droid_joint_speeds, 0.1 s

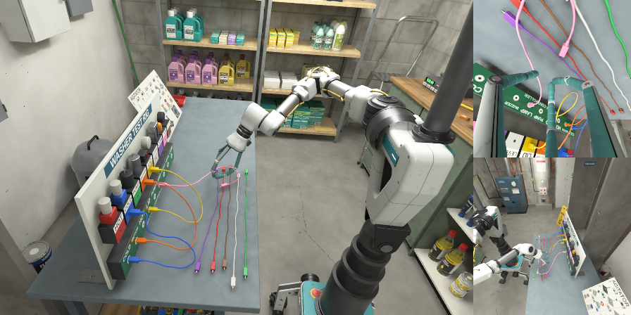R joints 90 70 -106 130 55 -50 -45, 579 -212 82, 44 27 -86, -46 89 4, 21, tips 0 -40 200, 5 3 199, -5 1 198. Torso joints 299. Base. Camera 395 642 783, 10 -81 -57, -99 -16 6

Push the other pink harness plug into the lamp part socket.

[-0.20, 0.16, -0.08, 0.05, -0.22, 0.21, -0.06, 0.90, 0.000, 0.000, 0.000, 0.000, 0.000, 0.000, 0.000, 0.000, 0.000, 0.000, 0.000, 0.000, 0.00]
